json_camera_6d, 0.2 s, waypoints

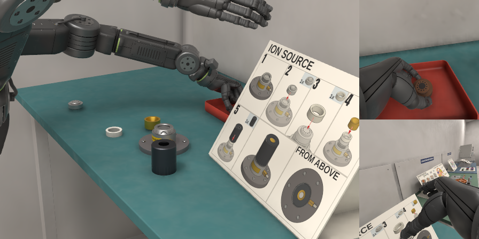R 107 -179 970, 67 38 64, 68 3 -74, 81, tips 13 -10 103, 18 89 104, 3 90 105, -11 90 102, -24 88 86. L 166 -28 1586, 38 92 -9, -74 24 -63, 27, tips 13 -11 104, 13 -64 105, 5 -37 53, -9 -35 47, -18 -35 43. Base. Camera 575, 0 -93 -37
{"right": {"position": [0.107, -0.179, 0.970], "rotation": [0.298, -0.926, 0.232, 0.677, 0.034, -0.735], "gripper": 0.081, "thumb": [0.013, -0.010, 0.103], "index": [0.018, 0.089, 0.104], "middle": [0.003, 0.090, 0.105], "ring": [-0.011, 0.090, 0.102], "little": [-0.024, 0.088, 0.086]}, "left": {"position": [0.166, -0.028, 1.586], "rotation": [0.561, -0.303, -0.770, -0.736, 0.243, -0.632], "gripper": 0.027, "thumb": [0.013, -0.011, 0.104], "index": [0.013, -0.064, 0.105], "middle": [0.005, -0.037, 0.053], "ring": [-0.009, -0.035, 0.047], "little": [-0.018, -0.035, 0.043]}, "base": [0.000, 0.000, 0.000]}

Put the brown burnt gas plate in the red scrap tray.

{"right": {"position": [0.107, -0.180, 0.970], "rotation": [0.297, -0.926, 0.231, 0.677, 0.033, -0.736], "gripper": 0.081, "thumb": [0.013, -0.010, 0.103], "index": [0.018, 0.089, 0.104], "middle": [0.003, 0.090, 0.105], "ring": [-0.011, 0.090, 0.102], "little": [-0.024, 0.088, 0.086]}, "left": {"position": [0.151, -0.060, 1.576], "rotation": [0.567, -0.301, -0.767, -0.730, 0.248, -0.637], "gripper": 0.031, "thumb": [0.013, -0.007, 0.104], "index": [0.013, -0.068, 0.105], "middle": [0.005, -0.037, 0.053], "ring": [-0.009, -0.035, 0.047], "little": [-0.018, -0.034, 0.043]}, "base": [0.000, 0.000, 0.000]}
